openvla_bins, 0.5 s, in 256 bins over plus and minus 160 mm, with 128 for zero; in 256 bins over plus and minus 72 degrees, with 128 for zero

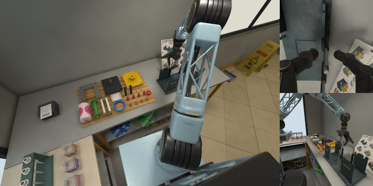R 292 -258 1088, 0 58 82, -40 -75 53, 34, tips 0 -30 176, 30 122 160, 0 27 178, -30 123 159. Base. Head -19 53. Camera 888, 0 -60 -80

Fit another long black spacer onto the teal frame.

74 137 92 128 124 122 56 128 128 128 128 128 127 128 128 128 128 128 128 128 128 128 128 128
